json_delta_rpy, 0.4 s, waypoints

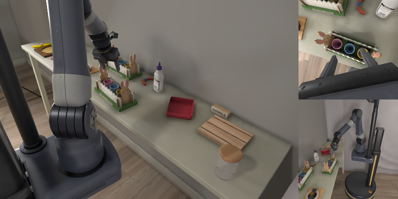R 365 352 1026, 31 25 -92, 63 -78 1, 65. Base. Camera -64 -529 1501, 50 66 -56, 81 -59 2

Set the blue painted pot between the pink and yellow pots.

{"arm": {"position": {"x": -9.6, "y": -7.7, "z": 43.5}, "rotation": {"roll": -0.1, "pitch": 0.1, "yaw": 0.0}, "grip": 0.73}, "base": {"forward": -0.1, "left": 0.0, "turn_left": 0.0}}
